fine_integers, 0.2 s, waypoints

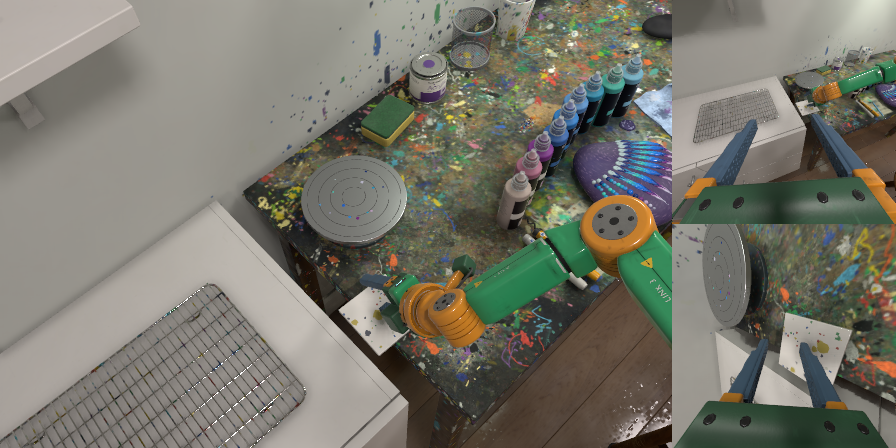R 404 -439 38, 45 -48 -75, -54 53 -66, 46. L 351 -64 330, 40 -78 -47, -88 -47 3, 80. Camera 368 -42 868, 11 -53 -84, -99 -7 -9
40436,-43864,3759,-10412,25206,-9643,4591,35105,-6438,32967,19869,-11746,11633,8000

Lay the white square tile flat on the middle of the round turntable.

40610,-43779,3586,-10419,25182,-9556,4699,35238,-6499,32927,19869,-11739,11616,8000
